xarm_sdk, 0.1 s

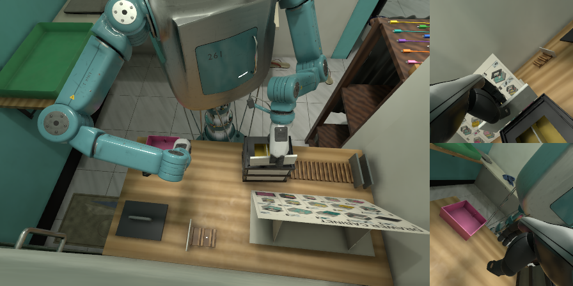R 276 -244 164, 0 0 -100, -90 44 0, 48, tips 15 15 124, 21 78 125, 4 78 125. L 421 14 228, 3 4 -100, -91 42 -1, 2, tips 15 -38 124, 21 -55 125, 4 -55 125. Base. Camera 635 -239 878, -46 14 -88, 40 91 -6
right.set_servo_cartesian([275.5, -243.7, 164.0, -179.9, -0.2, -116.3])
right.set_gripper_position(421)
right.move_thumb(14.9, 15.3, 124.4)
right.move_index(21.4, 77.9, 125.2)
right.move_middle(3.7, 77.9, 125.3)
left.set_servo_cartesian([420.9, 14.4, 227.6, -179.6, 2.9, -114.8])
left.set_gripper_position(18)
left.move_thumb(15.2, -38.2, 123.8)
left.move_index(20.7, -55.0, 125.3)
left.move_middle(3.8, -55.5, 124.9)
base.move(0.0, 0.0, 0.0)

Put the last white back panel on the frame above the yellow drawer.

right.set_servo_cartesian([275.6, -243.9, 164.3, -179.9, -0.2, -116.3])
right.set_gripper_position(423)
right.move_thumb(14.9, 15.4, 124.4)
right.move_index(21.3, 77.4, 125.5)
right.move_middle(3.7, 77.5, 125.3)
left.set_servo_cartesian([420.1, 13.7, 217.6, -179.8, 2.4, -115.8])
left.set_gripper_position(0)
left.move_thumb(16.4, -52.7, 118.5)
left.move_index(20.1, -45.4, 121.7)
left.move_middle(4.1, -50.7, 122.6)
